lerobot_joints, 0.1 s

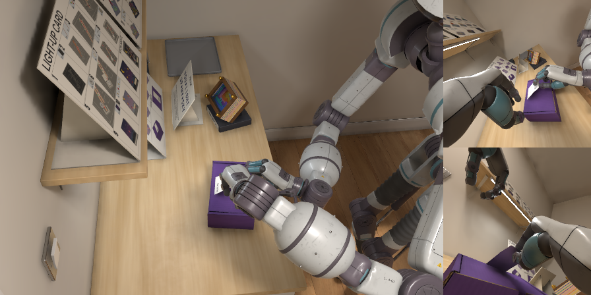R joints 41 13 -69 104 -81 -93 84, 625 49 933, 86 -34 -38, 33 -21 92, 0, tips 22 51 152, 25 68 154, 9 56 79. L joints 55 48 -23 106 92 -77 -38, 661 217 1038, 6 -20 -98, -29 93 -21, 26, tips 21 -35 153, 30 -81 155, 6 -81 154. Torso joints 501. Base. Camera 768 1037 2063, -6 -70 -71, -100 7 1
{"right_j1.pos": 41.0, "right_j2.pos": 12.7, "right_j3.pos": -68.7, "right_j4.pos": 104.0, "right_j5.pos": -80.9, "right_j6.pos": -92.8, "right_j7.pos": 84.0, "right_grip.pos": 0, "right_thumb_x.pos": 22.1, "right_thumb_y.pos": 51.2, "right_thumb_z.pos": 151.6, "right_index_x.pos": 25.0, "right_index_y.pos": 67.6, "right_index_z.pos": 153.8, "right_middle_x.pos": 8.7, "right_middle_y.pos": 55.7, "right_middle_z.pos": 78.9, "left_j1.pos": 55.2, "left_j2.pos": 47.9, "left_j3.pos": -23.5, "left_j4.pos": 106.2, "left_j5.pos": 91.5, "left_j6.pos": -76.8, "left_j7.pos": -38.1, "left_grip.pos": 22, "left_thumb_x.pos": 21.4, "left_thumb_y.pos": -34.8, "left_thumb_z.pos": 153.1, "left_index_x.pos": 29.7, "left_index_y.pos": -81.2, "left_index_z.pos": 154.7, "left_middle_x.pos": 5.7, "left_middle_y.pos": -81.1, "left_middle_z.pos": 154.4, "t1.pos": 501.4, "forward.pos": 0.0, "left.pos": 0.0, "turn_left.pos": 0.0}

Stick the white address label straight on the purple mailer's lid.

{"right_j1.pos": 40.4, "right_j2.pos": 12.9, "right_j3.pos": -70.0, "right_j4.pos": 103.0, "right_j5.pos": -81.4, "right_j6.pos": -93.9, "right_j7.pos": 85.5, "right_grip.pos": 0, "right_thumb_x.pos": 23.7, "right_thumb_y.pos": 56.9, "right_thumb_z.pos": 149.7, "right_index_x.pos": 24.9, "right_index_y.pos": 63.5, "right_index_z.pos": 152.8, "right_middle_x.pos": 8.6, "right_middle_y.pos": 55.7, "right_middle_z.pos": 79.6, "left_j1.pos": 55.2, "left_j2.pos": 47.9, "left_j3.pos": -23.5, "left_j4.pos": 106.1, "left_j5.pos": 91.5, "left_j6.pos": -76.8, "left_j7.pos": -38.1, "left_grip.pos": 22, "left_thumb_x.pos": 21.5, "left_thumb_y.pos": -34.7, "left_thumb_z.pos": 153.1, "left_index_x.pos": 29.7, "left_index_y.pos": -81.4, "left_index_z.pos": 155.2, "left_middle_x.pos": 5.6, "left_middle_y.pos": -81.2, "left_middle_z.pos": 154.4, "t1.pos": 501.9, "forward.pos": 0.0, "left.pos": -0.2, "turn_left.pos": 0.0}
